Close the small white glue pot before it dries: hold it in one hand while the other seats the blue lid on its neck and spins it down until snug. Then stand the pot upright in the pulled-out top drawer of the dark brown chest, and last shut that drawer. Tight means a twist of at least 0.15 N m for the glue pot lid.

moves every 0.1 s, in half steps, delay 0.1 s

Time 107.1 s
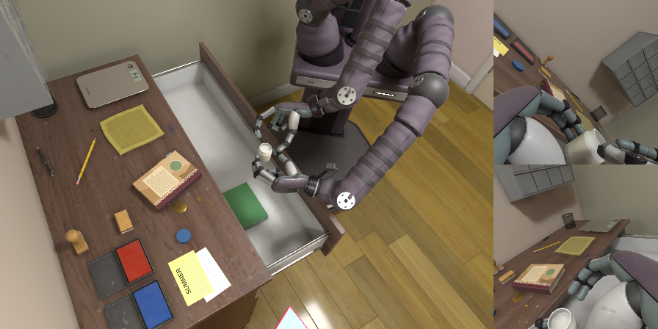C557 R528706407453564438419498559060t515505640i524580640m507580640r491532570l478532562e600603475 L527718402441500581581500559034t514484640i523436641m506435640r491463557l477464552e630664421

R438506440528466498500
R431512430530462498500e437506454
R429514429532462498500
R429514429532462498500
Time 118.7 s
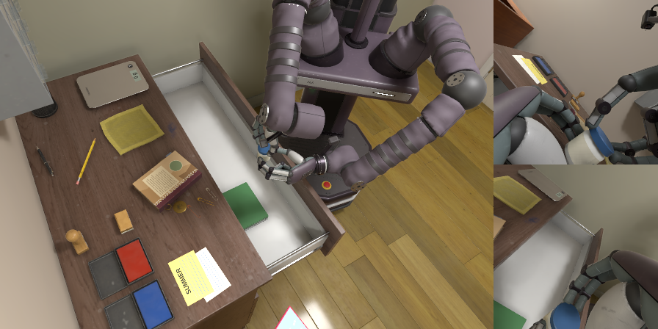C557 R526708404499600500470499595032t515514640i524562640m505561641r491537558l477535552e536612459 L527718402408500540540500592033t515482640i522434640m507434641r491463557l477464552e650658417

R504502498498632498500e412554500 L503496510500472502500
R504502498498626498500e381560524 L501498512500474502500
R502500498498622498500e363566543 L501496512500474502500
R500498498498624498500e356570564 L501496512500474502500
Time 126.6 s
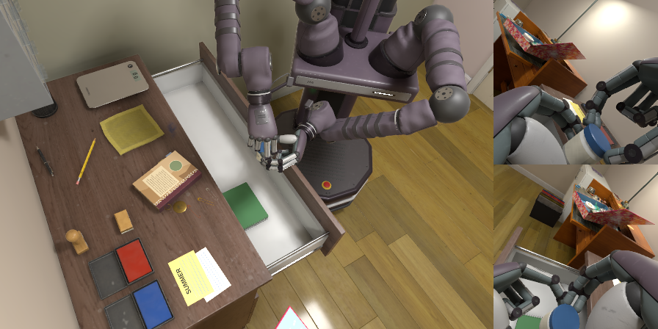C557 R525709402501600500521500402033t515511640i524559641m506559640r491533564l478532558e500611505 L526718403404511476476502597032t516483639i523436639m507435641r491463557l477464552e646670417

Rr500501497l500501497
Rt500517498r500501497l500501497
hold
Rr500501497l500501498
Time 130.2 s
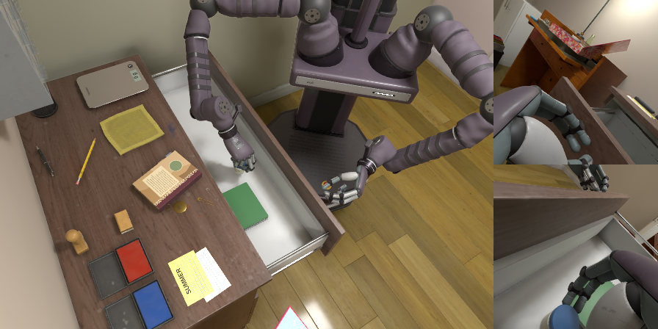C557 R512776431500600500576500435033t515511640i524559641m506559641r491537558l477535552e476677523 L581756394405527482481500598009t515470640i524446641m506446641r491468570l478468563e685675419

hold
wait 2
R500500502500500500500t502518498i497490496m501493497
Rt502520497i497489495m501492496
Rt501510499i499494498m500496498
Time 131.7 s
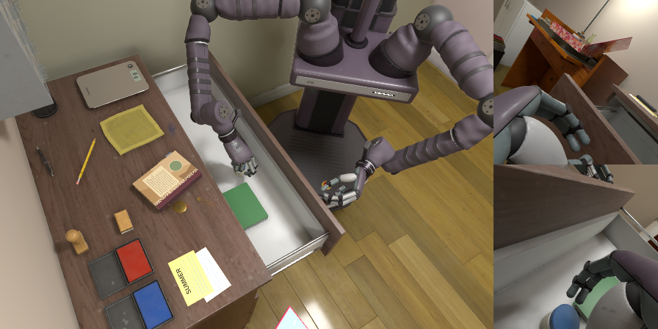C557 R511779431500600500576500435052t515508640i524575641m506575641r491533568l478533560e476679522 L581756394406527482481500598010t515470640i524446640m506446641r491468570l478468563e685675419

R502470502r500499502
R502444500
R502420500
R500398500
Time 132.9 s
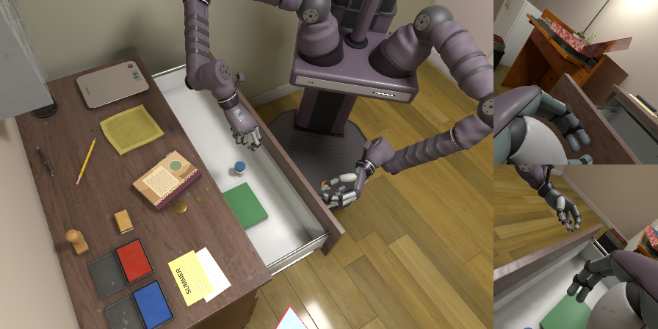C557 R511734431500600500576500435055t515507640i524577641m506577641r491532570l478532562e479649530 L581756394406527482481500598010t515470640i524446640m506446641r491468570l478468563e685675419

hold
hold
hold
hold
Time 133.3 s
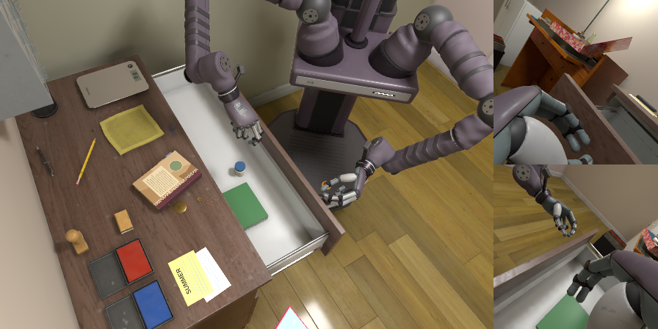C557 R511730431500600500576500435055t515507640i524577641m506577641r491532570l478532562e479647530 L581756394406527482481500598010t515470640i524446640m506446641r491468570l478468563e685675419

hold
L489498493
L475498486
L465498480
L460498479
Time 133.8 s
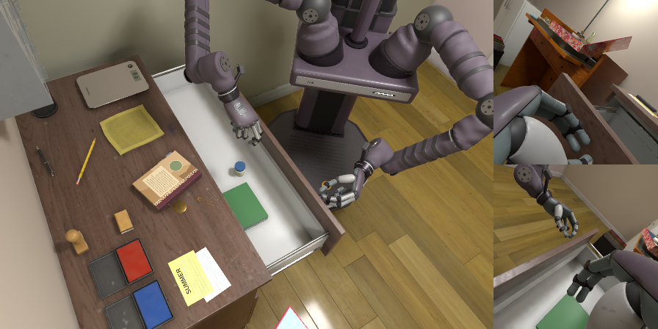C557 R511730431500600500576500435055t515507640i524577641m506577641r491532570l478532562e479647530 L578756392405527482481500598010t515470640i524446640m506446641r491468570l478468563e682676419

L460498479
L456498475
L442498470
R500498500 L419498461500502500500i502493504
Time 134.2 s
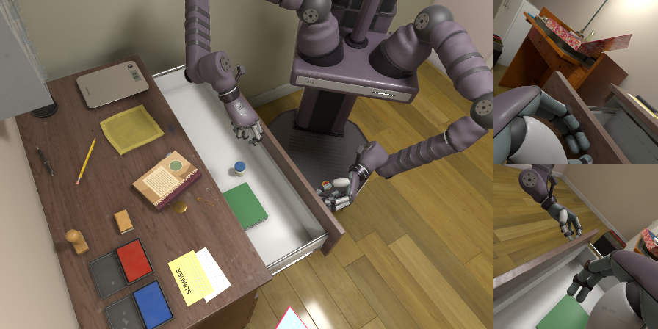C557 R512730431500600500576500435055t515507640i524577641m506577641r491532570l478532562e479647530 L573757388406527481480500598003t515470640i522454636m506450638r491468570l478468563e678677418

L401498454i502490505m501495503
L390498449i503488506m501494504e423520493
L388498449i503487506m501493503e420522495
R502498502 L390496447i503486506m500494503e422524499
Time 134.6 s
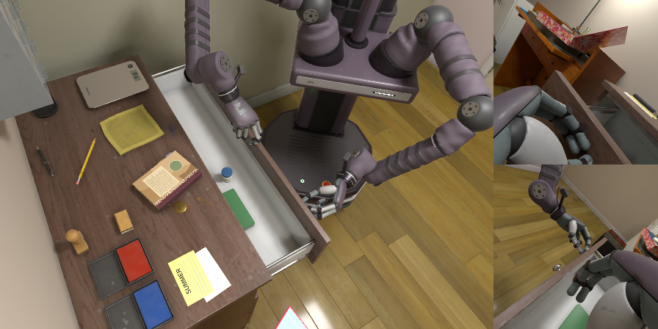C557 R511730430500600500576500435055t515507640i524577641m506577641r491532570l478532562e479647530 L557757378405527482481500598006t515470640i523451638m507447640r491468570l478468563e668679417

L392496447i503485506
L394496445i503485507m500496503
L394496445i503484506
L394496445i503484506m500496502
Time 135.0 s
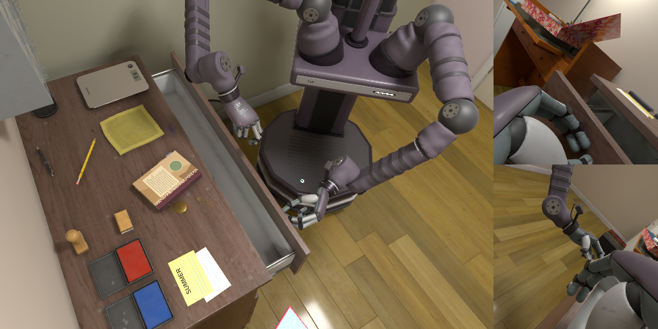C557 R512730431500600500576500435055t515507640i524577641m506577641r491532570l478532562e479646530 L543757371405527482482500598008t515470640i523450639m506445642r491468570l478468563e656683417

R500498502 L396496445i503483506m500497501
L402496448i503483506m500498501
L411496454i503482506
L423496459m500499500
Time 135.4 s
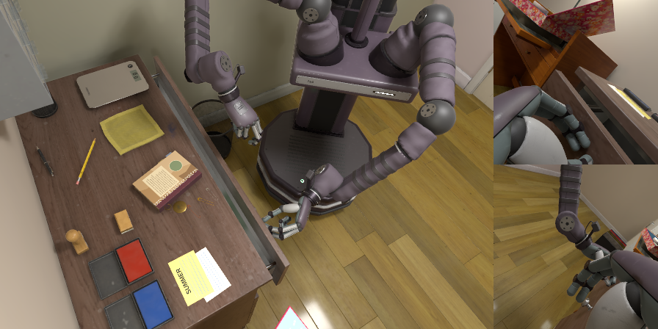C557 R511730431500600500576500435055t515507640i524577641m506577641r491532570l478532562e479646530 L528757362405527483482500598010t515470640i523448640m506443642r491468570l478468563e643687419

L433496464i504482506m500501499
L442498468i504481505m500503498
L448496471
L454496475i504481505
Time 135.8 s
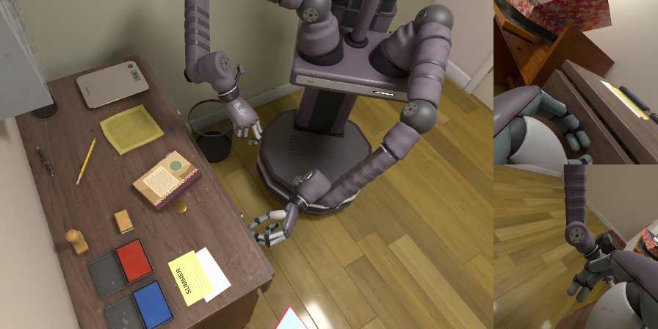C557 R511730431500600500576500435055t515507640i524577641m506577641r491532570l478532562e479646530 L519757357405527483482500598009t515470640i523447640m506445641r491468570l478468563e634691422

L462496478i504481505
L467496482
L471496482i504481505
L473496484i504480505
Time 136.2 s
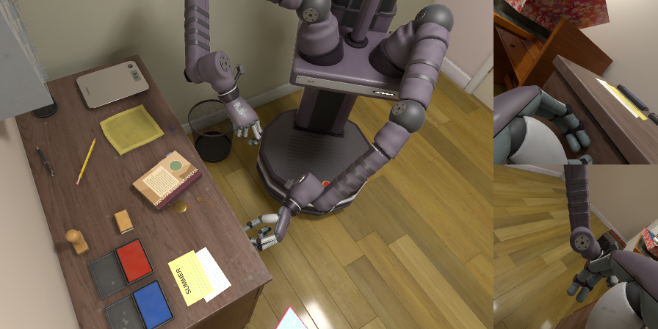C557 R511730431500600500576500435055t515507640i524577641m506577641r491532570l478532562e479646530 L514757355405527483482500598009t515470640i524447640m506445640r491468570l478468563e629694425

hold
hold
Li505476507
Li505475508
Li505474508
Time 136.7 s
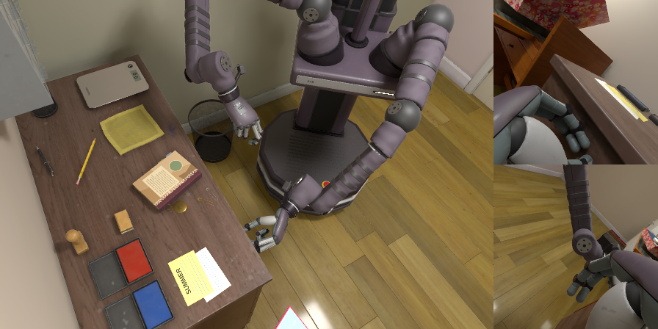C557 R512730431500600500576500435055t515507640i524577641m506577641r491532570l478532562e479646530 L514757353405527482481500598007t515470640i523450638m506446640r491468570l478468563e627695426

Li505472508m500499501
L486496495
L482496493
L477496491i505471508
L475496492
L475496492i506469509m500497502
R500500500 L476496494
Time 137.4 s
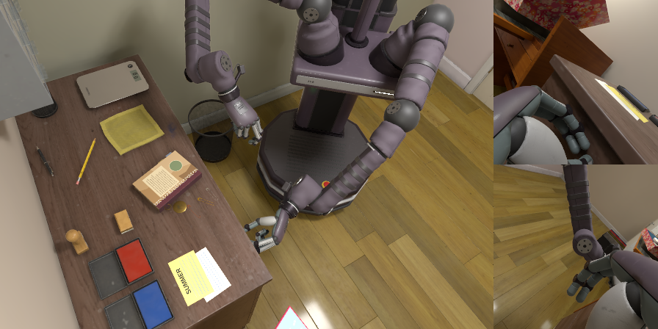C557 R512729431500600500576500435055t515507640i524577641m506577641r491532570l478532562e479646530 L513757353405527482481500598005t515470640i522452637m506449639r491468570l478468563e626696427

Li506467509m501495503
Li506465509m501493504
Li507464509
Lm501492505
L478496497t500505499i506457508m501486505
L488494501t500516499i506449506m501473504
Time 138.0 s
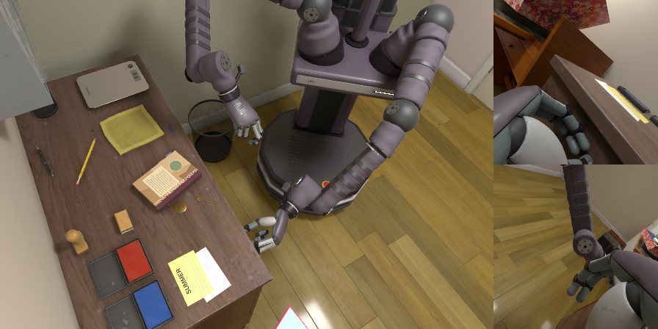C557 R512729431500600500576500435055t515507640i524577641m506577641r491532570l478532562e479647530 L513757352405527481481500598004t515470640i522453637m506449638r491468570l478468563e626696427

L502492504i505449506m501469504
L524490506t500510500i503449504m501469503e535480480
L547486507i501454504m500475503e552472470
R502498500 L561484514
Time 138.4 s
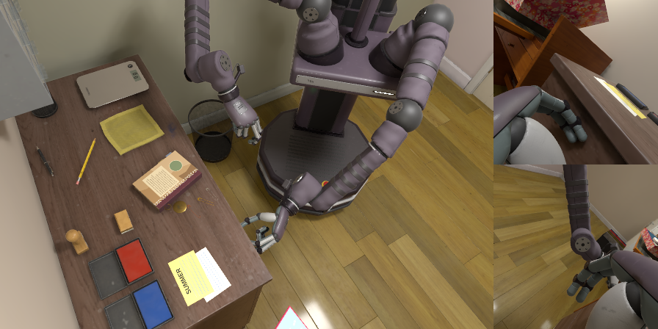C557 R511730431500600500576500435055t515507640i524577641m506577641r491532570l478532562e479647530 L515757355406528482481500598047t515486639i523429640m507420641r491468570l478468563e631693424

R504496500 L570482521i501476500m500506500
L566488526i501503500m500515499
L558490522i500525500m500515499
L535494516i500527499
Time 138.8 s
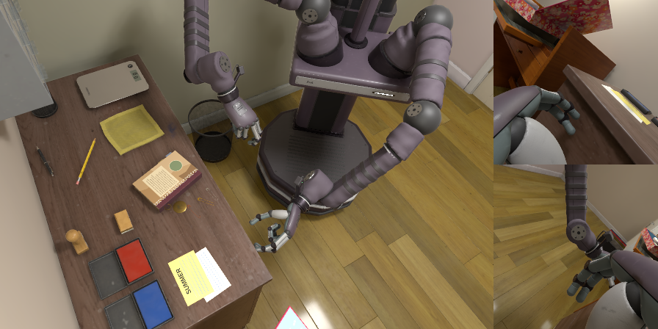C557 R511730430500600500576500435055t515507640i524577641m506577641r491532570l478532562e479646530 L525755358406527482481500598058t515487639i524404642m507424641r491468570l478468563e641687419

Li499519498
hold
Li500503500
hold
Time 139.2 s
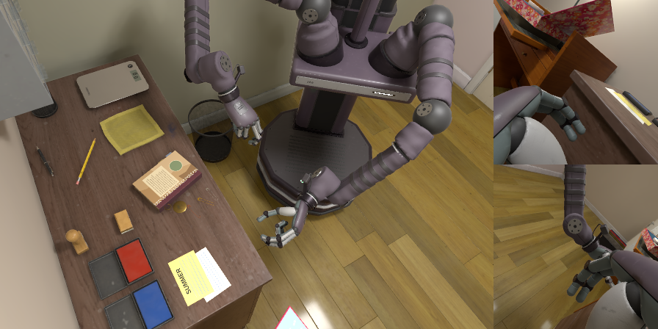C557 R512730431500600500576500435055t515507640i524577641m506577641r491532570l478532562e479646530 L529754359406527482481500598042t515487640i523429640m507429641r491468570l478468563e643686419

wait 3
L498498502
hold
L498498502
hold
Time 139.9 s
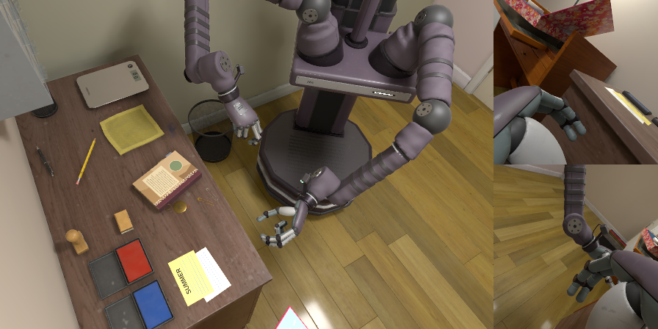C557 R511730431500600500576500435055t515507640i524577641m506577641r491532570l478532562e479646530 L528754359406527482482500598042t515487640i524430641m507429641r491468570l478468563e643686419

hold
hold
hold
hold
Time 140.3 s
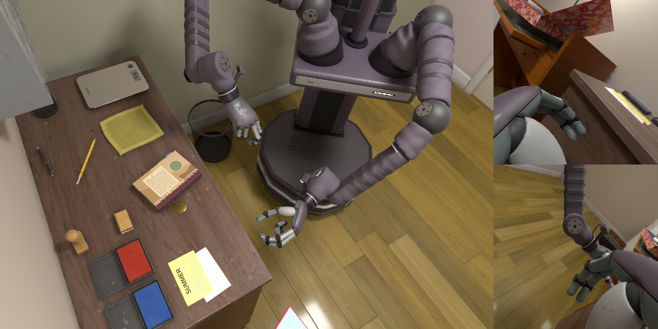C557 R511730431500600500576500435055t515507640i524577641m506577641r491532570l478532562e479646530 L528754359406527482482500598042t515487640i524430641m507429641r491468570l478468563e643686419

hold
hold
hold
hold
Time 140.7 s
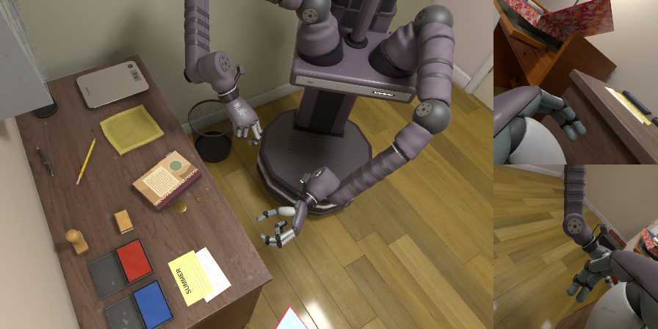C557 R511730431500600500576500435055t515507640i524577641m506577641r491532570l478532562e479646530 L528754359406527482482500598042t515487640i524430641m507429641r491468570l478468563e643686419

done
